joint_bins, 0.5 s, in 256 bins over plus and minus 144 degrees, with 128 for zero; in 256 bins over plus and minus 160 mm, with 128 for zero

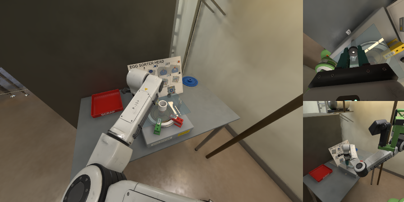R joints -54 65 91 113 114 98 -104, 819 26 977, 0 0 -100, 73 -68 0, 27. Torso joints 525. Base. Camera 509 154 1444, 57 -35 -75, -52 -85 0

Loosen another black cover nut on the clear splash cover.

128 126 126 128 129 130 97 108 128 128 128 128
